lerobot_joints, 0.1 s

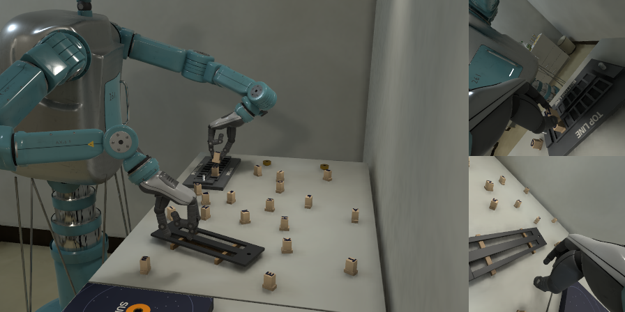R joints -40 57 37 127 47 -56 29, 358 -464 81, 0 0 -100, 98 -18 0, 19, tips 15 24 124, 15 71 126, 7 44 74. L joints 82 5 -89 54 112 -109 -144, 430 55 79, -18 -17 -97, 96 -24 -14, 5, tips 15 -33 124, 16 -61 125, 7 -45 62. Torso joints 268. Base. Camera 460 -1396 564, 1 95 -32, 100 -2 0
{"right_j1.pos": -40.3, "right_j2.pos": 56.5, "right_j3.pos": 37.4, "right_j4.pos": 127.0, "right_j5.pos": 46.6, "right_j6.pos": -56.5, "right_j7.pos": 28.8, "right_grip.pos": 19, "right_thumb_x.pos": 15.3, "right_thumb_y.pos": 23.5, "right_thumb_z.pos": 124.3, "right_index_x.pos": 15.1, "right_index_y.pos": 70.6, "right_index_z.pos": 125.7, "right_middle_x.pos": 6.6, "right_middle_y.pos": 43.8, "right_middle_z.pos": 74.1, "left_j1.pos": 81.7, "left_j2.pos": 5.2, "left_j3.pos": -89.1, "left_j4.pos": 54.0, "left_j5.pos": 111.7, "left_j6.pos": -109.4, "left_j7.pos": -144.2, "left_grip.pos": 5, "left_thumb_x.pos": 15.3, "left_thumb_y.pos": -32.8, "left_thumb_z.pos": 123.9, "left_index_x.pos": 15.9, "left_index_y.pos": -60.6, "left_index_z.pos": 125.1, "left_middle_x.pos": 6.8, "left_middle_y.pos": -44.8, "left_middle_z.pos": 62.4, "t1.pos": 267.7, "forward.pos": 0.0, "left.pos": 0.0, "turn_left.pos": 0.0}

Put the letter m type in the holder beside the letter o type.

{"right_j1.pos": -40.3, "right_j2.pos": 56.5, "right_j3.pos": 37.4, "right_j4.pos": 127.0, "right_j5.pos": 46.6, "right_j6.pos": -56.5, "right_j7.pos": 28.7, "right_grip.pos": 20, "right_thumb_x.pos": 15.5, "right_thumb_y.pos": 23.5, "right_thumb_z.pos": 124.3, "right_index_x.pos": 15.0, "right_index_y.pos": 70.3, "right_index_z.pos": 125.7, "right_middle_x.pos": 6.5, "right_middle_y.pos": 43.5, "right_middle_z.pos": 73.9, "left_j1.pos": 79.7, "left_j2.pos": 3.4, "left_j3.pos": -89.7, "left_j4.pos": 49.0, "left_j5.pos": 110.3, "left_j6.pos": -109.3, "left_j7.pos": -147.5, "left_grip.pos": 0, "left_thumb_x.pos": 16.3, "left_thumb_y.pos": -45.2, "left_thumb_z.pos": 120.3, "left_index_x.pos": 17.5, "left_index_y.pos": -49.0, "left_index_z.pos": 121.3, "left_middle_x.pos": 6.7, "left_middle_y.pos": -44.4, "left_middle_z.pos": 62.7, "t1.pos": 267.7, "forward.pos": 0.1, "left.pos": 0.0, "turn_left.pos": 0.0}
